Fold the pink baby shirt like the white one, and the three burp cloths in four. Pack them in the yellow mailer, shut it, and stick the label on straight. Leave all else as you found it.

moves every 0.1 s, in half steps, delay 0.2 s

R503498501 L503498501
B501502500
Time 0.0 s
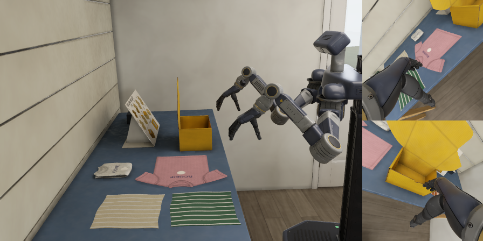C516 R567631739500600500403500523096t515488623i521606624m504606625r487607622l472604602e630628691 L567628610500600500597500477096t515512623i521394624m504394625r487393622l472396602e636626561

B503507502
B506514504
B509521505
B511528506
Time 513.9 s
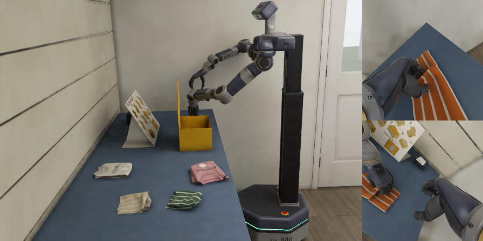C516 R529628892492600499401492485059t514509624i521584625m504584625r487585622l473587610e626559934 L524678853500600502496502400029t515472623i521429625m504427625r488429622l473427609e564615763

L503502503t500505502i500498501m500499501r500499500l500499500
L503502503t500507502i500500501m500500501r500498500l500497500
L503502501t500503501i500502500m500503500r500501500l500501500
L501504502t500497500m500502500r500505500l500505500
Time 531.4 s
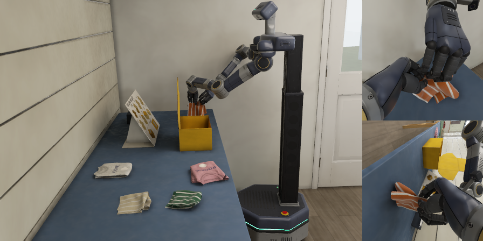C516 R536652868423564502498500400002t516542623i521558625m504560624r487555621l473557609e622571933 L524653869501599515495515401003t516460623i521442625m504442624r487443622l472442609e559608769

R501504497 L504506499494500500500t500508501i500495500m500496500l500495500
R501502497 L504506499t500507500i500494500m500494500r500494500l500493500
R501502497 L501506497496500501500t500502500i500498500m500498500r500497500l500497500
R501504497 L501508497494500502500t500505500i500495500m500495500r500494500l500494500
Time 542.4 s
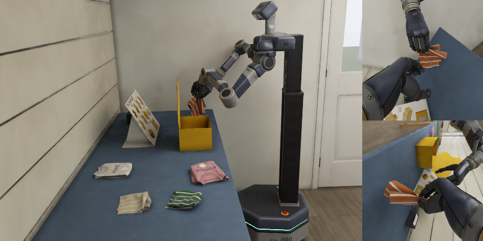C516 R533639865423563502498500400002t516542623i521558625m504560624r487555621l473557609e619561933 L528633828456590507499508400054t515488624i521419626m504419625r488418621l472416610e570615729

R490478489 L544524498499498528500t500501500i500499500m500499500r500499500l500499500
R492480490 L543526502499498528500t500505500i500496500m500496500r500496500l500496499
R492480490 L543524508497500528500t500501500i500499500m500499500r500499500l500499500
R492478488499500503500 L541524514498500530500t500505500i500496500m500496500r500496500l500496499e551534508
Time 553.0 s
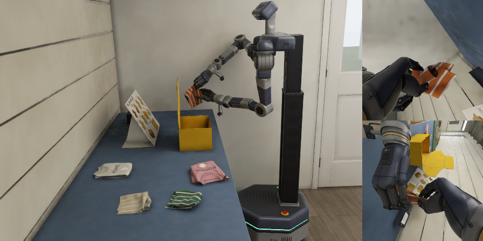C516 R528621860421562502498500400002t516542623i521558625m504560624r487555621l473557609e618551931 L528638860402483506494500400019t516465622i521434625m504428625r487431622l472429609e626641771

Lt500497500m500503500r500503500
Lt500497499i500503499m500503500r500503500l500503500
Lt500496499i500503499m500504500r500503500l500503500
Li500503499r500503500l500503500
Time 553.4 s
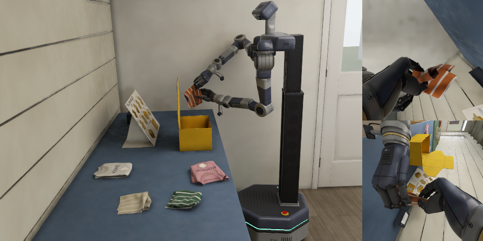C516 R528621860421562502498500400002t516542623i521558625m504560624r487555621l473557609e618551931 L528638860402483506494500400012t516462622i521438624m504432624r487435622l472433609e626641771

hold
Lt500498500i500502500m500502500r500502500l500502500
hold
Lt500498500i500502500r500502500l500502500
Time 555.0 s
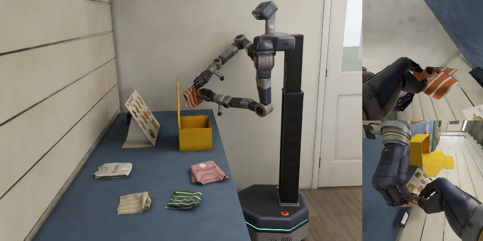C516 R528621860421562502498500400002t516542623i521558625m504560624r487555621l473557609e618551931 L528638860402483506494500400002t516458622i521441625m504441624r487443622l472442609e626641771

hold
Re503510503
hold
Re506516506
hold
Re506520504
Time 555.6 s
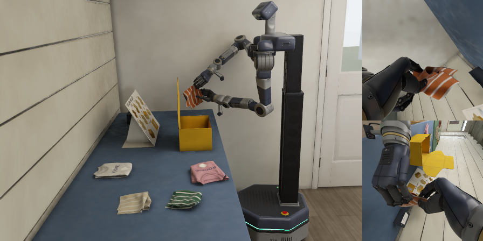C516 R528621860421562502498500400002t516542623i521558625m504560624r487555621l473557609e619553931 L528638860402483506494500400001t516458622i521441625m504441624r487444622l473443609e626641771

Re506526504
Re508528506
Re511532507
Re513538508
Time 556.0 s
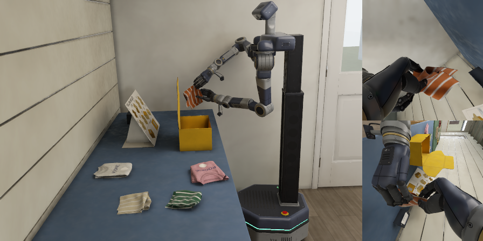C516 R527621860421562502498500400002t516542623i521558625m504560624r487555621l473557609e620558932 L528638860402483506494500400001t516458622i521441625m504441624r487444622l473443609e626641771

Re515546507
Re514554504 Le501500502
Re515566501
Re518576498
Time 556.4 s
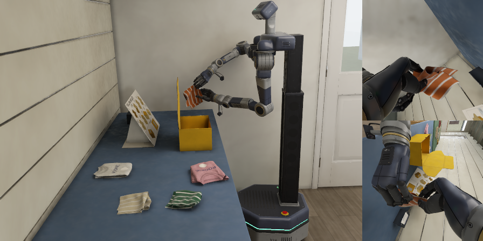C516 R528621860421562502498500400002t516542623i521558625m504560624r487555621l473557609e623567934 L528638860402483506494500400001t516458622i521441625m504441624r487444622l473443609e626641771

Re516582492
Re514582487
Re512584481
R503496490501504497500e502562482 L505496490499504498500
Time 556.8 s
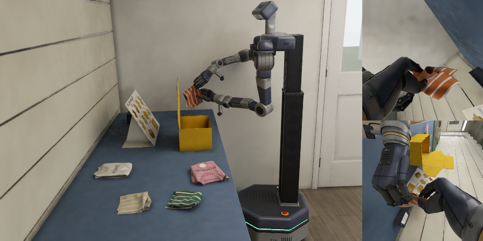C516 R528621860421562502498500400002t516542623i521558625m504560624r487555621l473557609e627585932 L528638860402483506494500400001t516458622i521441625m504441624r487444622l473443609e626641771

R503494478501510496500e486526490 L507492478501508496500
R504490469500512494500 L509490470499512492500
R503490467500512494500 L510490469499514490500
R502490470499512492500 L512490468500512487500
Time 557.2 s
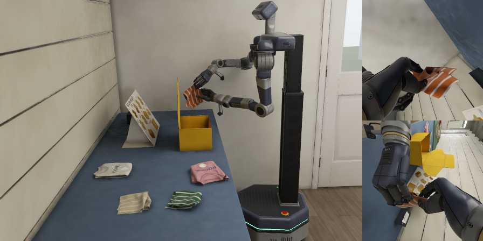C516 R528620858423564506493500400002t516542623i521558625m504560624r487555621l473557609e625592930 L528637858402486510490500401001t516458622i521441625m504441624r487444622l473443609e626642765

R501492472499512490500 L513490470499512484500
R500490477499512490500 L512488473497512484500
R500492477499510490500 L512488475497510486500e515500488
R500492477499508490500e463488492 L512490475497508484500e517500494
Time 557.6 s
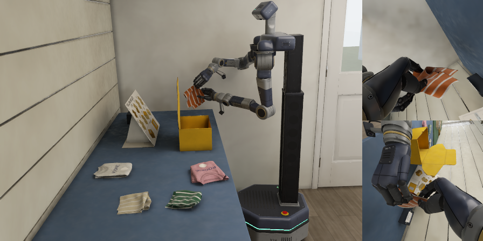C516 R528619852428569512484500401002t516542623i521558625m504560624r487555621l473557609e617592928 L530635852402496520480500402001t516458622i521441625m504441624r487443622l473443609e626642758

R500492477498508488500 L514490472496508482500e511500490
R500492477497508486500 L510488467493506481500e502500489
R498494475495508487500 L510486469495506479500
R499494477495508487500 L511488471495506479500
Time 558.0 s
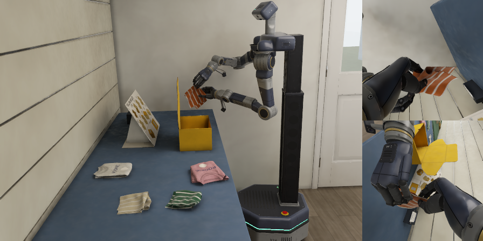C516 R528617848436575515477500403002t516542623i521558625m504560624r487555621l473557609e609590926 L533634847404509526473500404001t516458622i521441625m504441624r487443622l473443609e628642755

R499494479497506484500 L512488475495506479500
R499494479497504484500 L512486473492504477500
R497494478494502483500 L512488473492502477500
R497496478494500483500 L512486475494500477500
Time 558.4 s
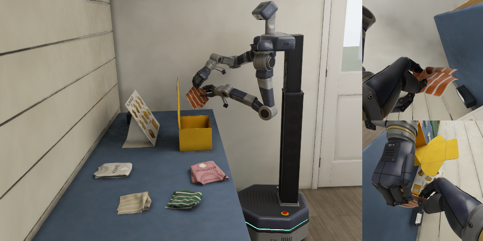C516 R528617843446583516472500404002t516542623i521558625m504560624r487555621l473557609e602587923 L535632841408526530469501405001t516458622i521441625m504441624r487443622l473443609e623642751

R497496480496500482500 L511486475493498475500
R499496484496498482500 L512484479492498475500
R498496482494496483500 L510484480491498474500
R498498482494496483500 L510486480493496473500
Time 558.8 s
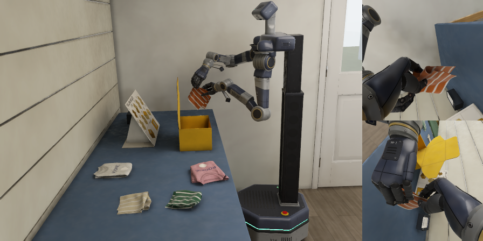C516 R527616839458590513472501404002t516542623i521558625m504560624r487555621l473557609e595585920 L537630836414544527470500405001t516458622i521441625m504441624r487443622l473443609e611641744

R496500482495496480500 L509484482493494473500
R496500482495494480500 L509484484493494473500r500502499
R496500482495492480500 L509484484492492471500
R497500484495492480500 L507484485492492471500
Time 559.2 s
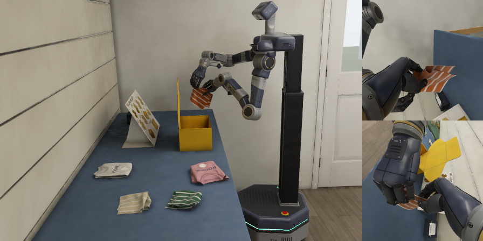C516 R526616835471595508475500403002t516542623i521558625m504560624r487555621l473557609e590584916 L539627832424562521473500404001t516458622i521441625m504441624r487443622l473443609e596637741

R497500484495492480500 L506484487494490470500e437468501
R497502484495490480500 L507484489494490470500
R499504484497488478500 L507484489494490470500
R499506484497488478500 L506484492493488468500
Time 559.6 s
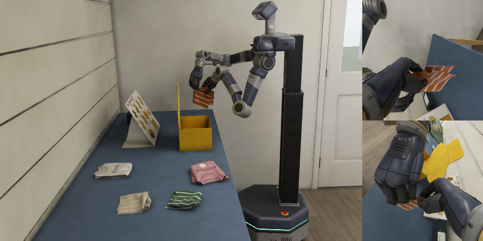C516 R526617831485599503482500402002t516542623i521558625m504560624r487555621l473557609e584583911 L541624828439578513480501402001t516458622i521442625m504441624r487444622l473443609e583631742

R497504484497488478500 L504484492495486468500
R497506486499488477500 L502484493495486468500
R498508488499488477500 L501484496497486467500
R499506490500488481500 L501486497498488471500
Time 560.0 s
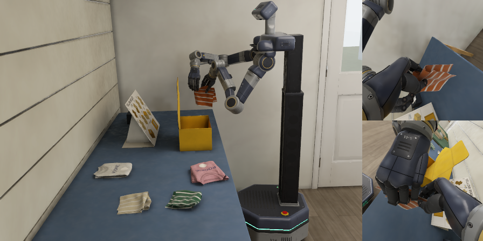C516 R526618828502600500491500400002t516542623i521558625m504560624r487555621l473557609e578583904 L542622826459591505489500401001t516458622i521442625m504441624r487444622l473443609e574624745

R502502493501494489500 L502492499
R503500497 L502496499
L504498499500500500500
hold
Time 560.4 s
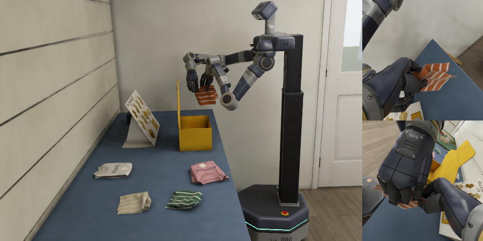C516 R526619826514599500498500400002t516542623i521558625m504560624r487555621l473557609e575582900 L542620826474597501496500400001t516458623i521442625m504441624r487444622l473443609e570622747

L502498499
hold
R501502502
R501502502
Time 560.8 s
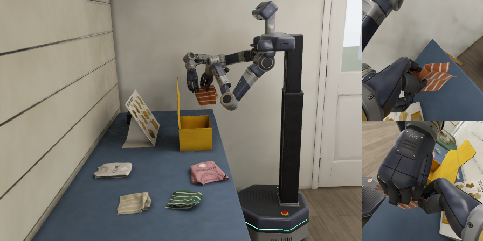C516 R526619826514599500497500400002t516542623i521558625m504560624r487555621l473557609e575582900 L542620826474597501496500400001t516458623i521442625m504441624r487444622l473443609e570622747

hold
hold
hold
hold
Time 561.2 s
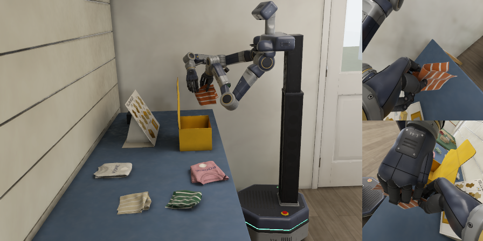C516 R525620827514599500497500400002t516542623i521558625m504560624r487555621l473557609e575583900 L542620826474597501496500400002t516458623i521442625m504441624r487444622l473443609e570622747

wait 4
Rt500506498m500498500
Rt500505498i500495499
Rt500503499i500497499m500499500r500501500l500501500
Rt499497500i500500499m500501500r500504500l500504500
Rt499492501i500503500m500502500r500506500l500506500
Rt499491502i500504501r500506500l500506500
Rt499492501i500504501
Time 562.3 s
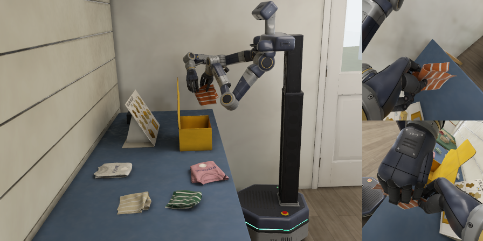C516 R525620827514599500497500400004t516540623i521558624m504560625r487557621l473559609e575583900 L542620826474597501496500400001t516458623i521442625m504441624r487444622l473443609e570622747

Rm500501500r500502500l500502500
Rt500495500i500504500m500504500r500504500l500504500
Rr500504500
hold
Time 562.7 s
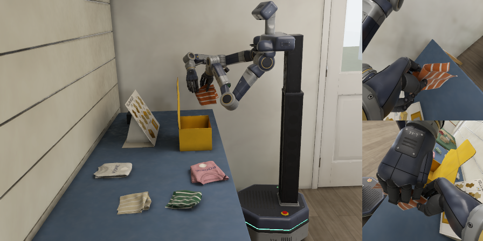C516 R525620827514599500497500400015t515531624i521562625m504562625r487562621l473564609e575583900 L542620826474597501496500400001t516458623i521442625m504441624r487445621l473443609e570622747

Ri500502500r500502500l500502500
Rt500496500i500504500m500504500r500504500l500504500
hold
hold
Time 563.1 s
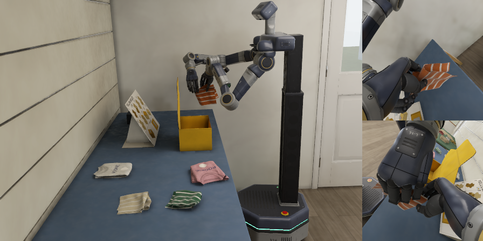C516 R525620827514599500497500400023t515528624i521566625m504566625r487567621l473569609e575583900 L542620826474597501496500400001t516458623i521442625m504441624r487445621l473443609e570622747

R502498499
R498486501
R494470502
R492460503
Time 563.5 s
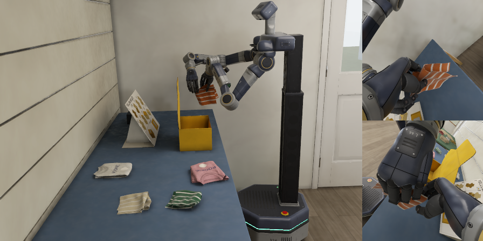C516 R525620827514599500497500400029t515525624i521569625m504569625r487570621l473571609e575583900 L542620826474597501496500400001t516458623i521442625m504441624r487445621l473443609e570622747

R493458504t500498500i500502500m500501500r500501500l500502500
R495468516501500504500t500497500i500503500m500503500r500503500l500503500 L497498491499500496500
R500480530501500508500t500498500i500501500m500502500r500501500l500502500 L489498481496498493500
R501486540499500511500t500496500i500504500m500504500r500504500l500504500 L485498474493498492500
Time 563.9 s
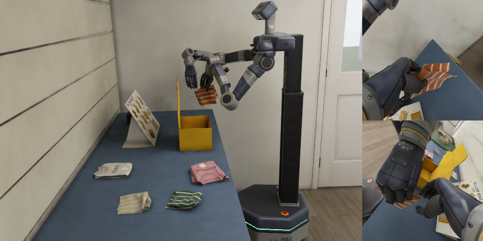C516 R523611829513599500497500400032t515524624i521571625m504570625r487571621l473573609e574577900 L542620825475597501496500400001t516458623i521442625m504441624r487445621l473443609e570621747

R500488544500500513500t501498500i500501500m500501500r500502500l500502500 L486496471494498489500
R500488544500500513500t501495500i500505500m500505500r500505500l500505500 L485496469494498489500
R502486542500500513500r500504500 L483498470492498490500
R501490527501500508500 L490498478496500493500
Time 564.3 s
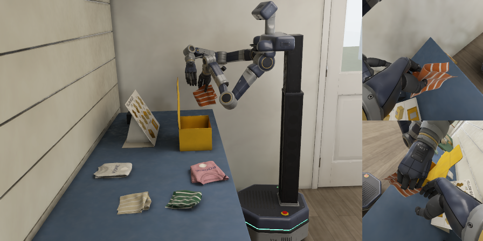C516 R522609837505600500497500400037t515521624i521573626m504573625r487574621l473576609e577577905 L539619820482598497497496400001t516458623i521442625m504441624r487445621l473443609e568620745

R501496510t500498500 L497498491499500496500
hold
hold
hold
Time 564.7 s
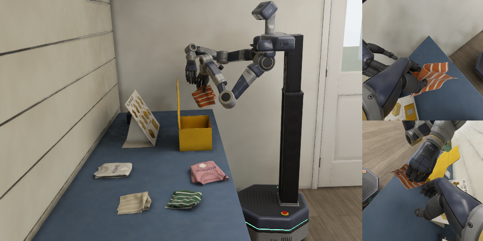C516 R522607842500600500497500400044t515517624i521576626m504577625r487577621l473579609e581577909 L537619816486599494497493400001t516458623i521442625m504441624r487445621l473443609e567618744

hold
L504498501
R506498498 L503500503
L503500501
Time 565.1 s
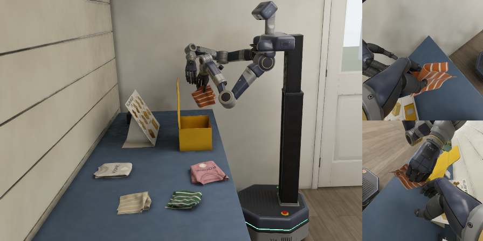C516 R522607842500600500497500400045t515517624i521576626m504577625r487577621l473579609e581577909 L537619816486599494497493400001t516458623i521442625m504441624r487445621l473443609e567618744

hold
R502498499
hold
hold
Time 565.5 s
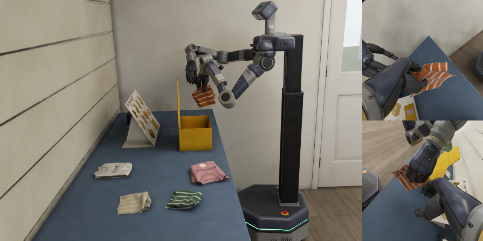C516 R522607842500600500497500400045t515517624i521576626m504577625r487577621l473579609e581577909 L537619816486599494497493400001t516458623i521442625m504441624r487445621l473443609e567618744

hold
hold
hold
hold
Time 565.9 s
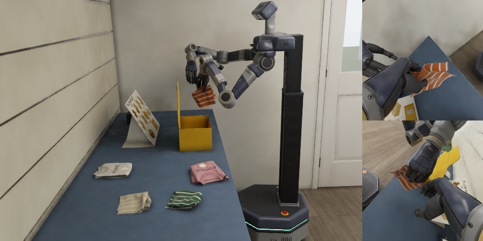C516 R522607842500600500497500400045t515517624i521576626m504577625r487577621l473579609e581577909 L537619816486599494497493400001t516458623i521442625m504441624r487445621l473443609e567618744

L495478472499500503500
L486460446498500505500
L483458432498500507500e489476462
L483464427498500507500e493470443
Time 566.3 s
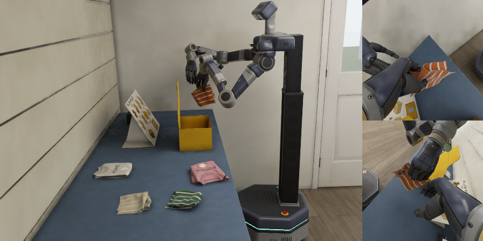C516 R522607842500600500497500400045t515517624i521576626m504577625r487577621l473579609e581577909 L535615811484598493497492400001t516458623i521442625m504441624r487445621l473443609e566616742

L482472424498502505500e499464429
L482478424498502505500e507462422
L484484423498500505500e515462421
L485488420496500506500e522466423
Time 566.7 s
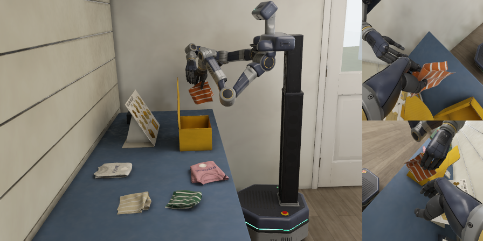C516 R522607842500600500497500400045t515517624i521576626m504577625r487577621l473579609e581577909 L531609795480598492497491400001t516458623i521442625m504441624r487445621l473443609e566609727

L485490420496500506500e528474433
L485494420498500505500e532478440
L486496422498502505500e535486448
L488500422498502505500e535494460
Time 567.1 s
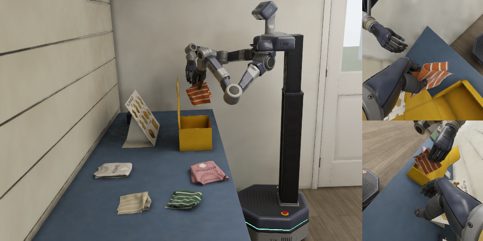C516 R522607841500600500497500400045t515517624i521576626m504577625r487577621l473579609e581577909 L527607777475596489497488401001t516458623i521442625m504441624r487445621l473443609e572603712

L488502422498500505500e538490457
L488504422498500507500e541488458
L489504419496500508500
L490508421496500506500
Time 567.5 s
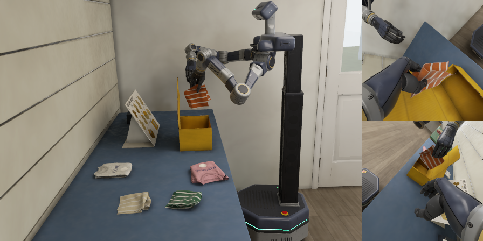C516 R522607841500600500497500400045t515517624i521576626m504577625r487577621l473579609e581577909 L524607762472595488497487401001t516458623i521442625m504441624r487445621l473443609e579602704

L490510423498500505500
L490512423498502505500
L492514422496502506500
L492516422496500506500
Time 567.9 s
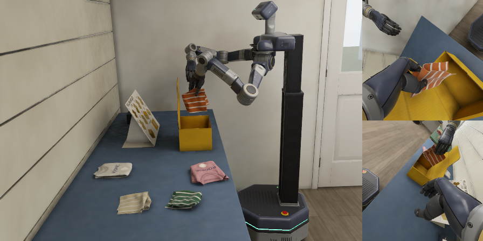C516 R522607841500600500497500400045t515517624i521576626m504577625r487577621l473579609e581577909 L521609744467594487497485401001t516458623i521442625m504441624r487445621l473443609e587602698

L494516422498500507500
L494516428498500507500
L498510456
hold
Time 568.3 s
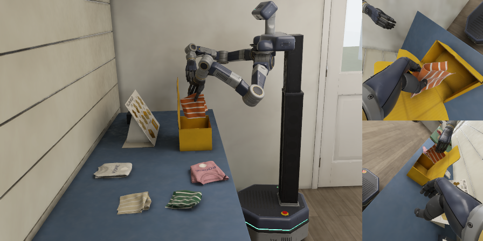C516 R522607841500600500497500400045t515517624i521576626m504577625r487577621l473579609e581577909 L519614725462592486497483401001t516458623i521442625m504441624r487445621l473443609e596603695

hold
hold
hold
hold
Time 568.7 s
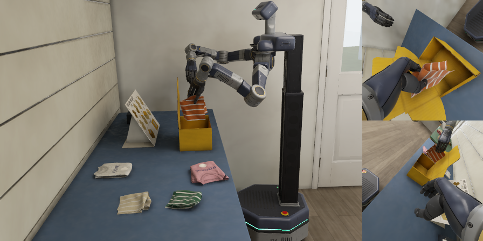C516 R522607841500600500497500400045t515517624i521576626m504577625r487577621l473579609e581577909 L518614723462591485498483401001t516458623i521442625m504441624r487445621l473443609e596603695

L503496503
hold
hold
hold
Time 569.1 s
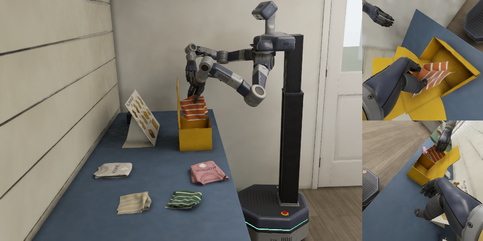C516 R522607841500600500497500400045t515517624i521576626m504577625r487577621l473579609e581577909 L518614723462591485498483402001t516458623i521442625m504441624r487445621l473443609e596603695

hold
hold
hold
hold
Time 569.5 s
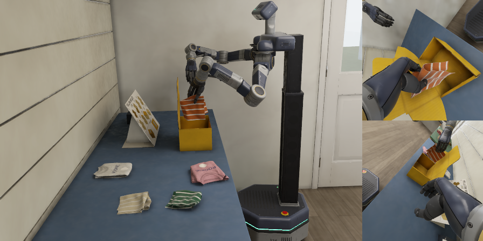C516 R522607841500600500497500400045t515517624i521576626m504577625r487577621l473579609e581577909 L518614723462591485498483402001t516458623i521442625m504441624r487445621l473443609e596603695

hold
hold
hold
hold
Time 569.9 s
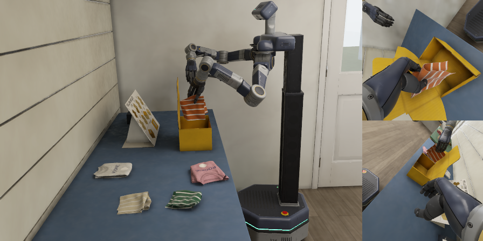C516 R522607841500600500497500400045t515517624i521576626m504577625r487577621l473579609e581577909 L518614723462591485498483402001t516458623i521442625m504441624r487445621l473443609e596603695

hold
hold
hold
hold
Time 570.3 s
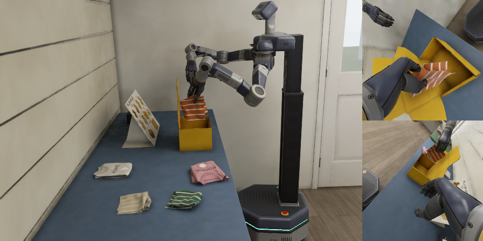C516 R522607841500600500497500400045t515517624i521576626m504577625r487577621l473579609e581577909 L518614723462591485498483402001t516458623i521442625m504441624r487445621l473443609e596603695

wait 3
L502532499498500501500
L501564497496500501500
L503576497496500499500
L502574495494500500500
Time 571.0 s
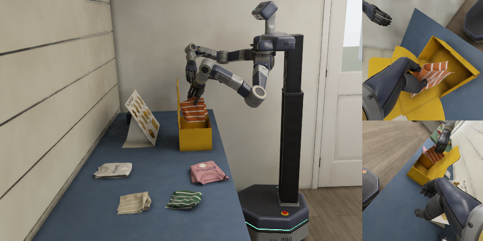C516 R522607841500600500497500400045t515517624i521576626m504577625r487577621l473579609e581577909 L518621723462591484498481402001t516458623i521442625m504441624r487445621l473443609e598606696

L504568492494500500500
L503558490494500500500
L502554489492500501500
L502554489492500501500e510524516
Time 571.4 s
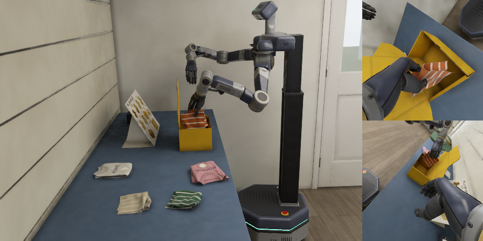C516 R522607841500600500497500400045t515517624i521576626m504577625r487577621l473579609e581577909 L518636721462590480498477403001t516458623i521442625m504441624r487445621l473443609e603613699

L502556489492500501500
L501554491492500501500
L504546499490500501500
L503538509487500500500
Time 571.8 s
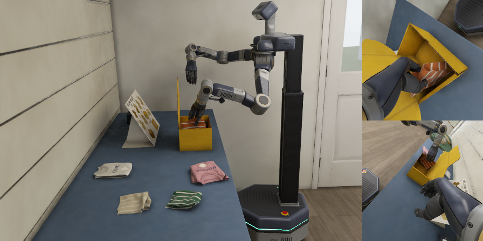C516 R522607841500600500497500400045t515517624i521576626m504577625r487577621l473579609e581577909 L518647718462589475498472404001t516458623i521442625m504441624r487445621l473443609e605616701

L502524518487500500500
L503514527489502499500
L505510528491502499500
L505508526491500499500
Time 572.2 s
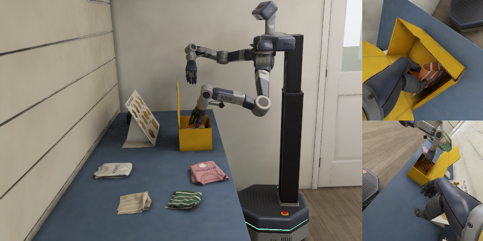C516 R522607841500600500497500400045t515517624i521576626m504577625r487577621l473579609e581577909 L518655721462586467497463407001t516458623i521442625m504441624r487445621l473443609e606620704

L503504516
L502500506
hold
hold
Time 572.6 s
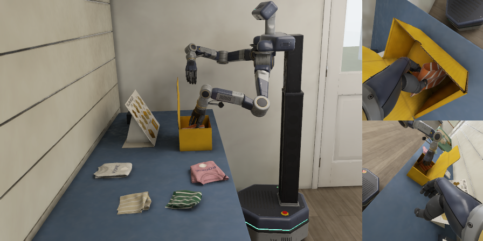C516 R522607841500600500497500400045t515517624i521576626m504577625r487577621l473579609e581577909 L519656724463585463497459409001t516458623i521442625m504441624r487445621l473443609e605620705

L503498501
hold
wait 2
L503506522493502498500
L504516543489504498500
